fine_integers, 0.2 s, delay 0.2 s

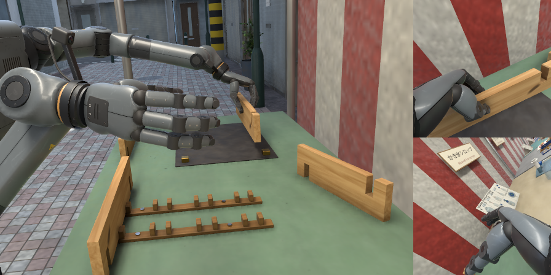R 533 -257 1092, 89 43 -15, 43 -90 -5, 96, tips 17 -13 122, 29 106 123, 6 107 125, -18 107 121. L 657 444 913, 13 -29 -95, -99 -11 -10, 12, tips 17 -28 124, 24 -56 125, 6 -56 125, -14 -57 120. Base. Camera 576 -745 1196, -5 95 -30, 100 3 -7
53259,-25668,109152,-21203,-4335,-17998,9600,1683,-1268,12194,2906,10596,12350,560,10700,12461,-1797,10679,12108,65748,44425,91262,22030,-20041,4481,1163,1667,-2820,12378,2430,-5615,12482,560,-5649,12464,-1353,-5745,12013,0,0,0

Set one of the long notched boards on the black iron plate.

53252,-25677,109158,-21198,-4335,-18004,9600,1682,-1267,12195,2905,10593,12350,560,10697,12462,-1797,10676,12109,66151,46064,88767,22019,-20042,4478,0,2167,-6520,10778,2233,-3487,11469,560,-4420,11874,-1363,-5378,11868,-1,0,0
